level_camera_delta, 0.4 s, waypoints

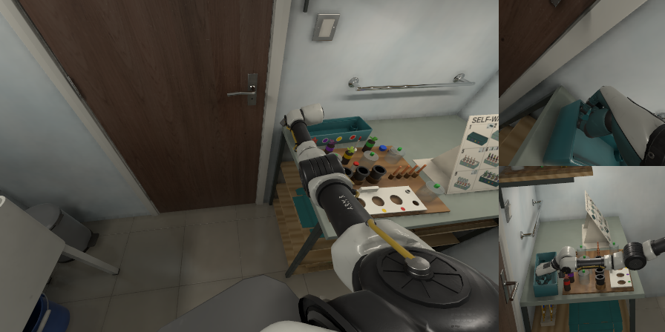R 255 555 754, 24 94 23, -13 -21 97, 0, tips 13 41 123, 16 54 124, 6 44 68, -10 41 61, -22 40 55. Base. Head -28 45. Camera 623, 2 74 67, 100 -2 0

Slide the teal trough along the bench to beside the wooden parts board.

R507471501t501496501i499503501m500500502r499500502l500500502 B500500500
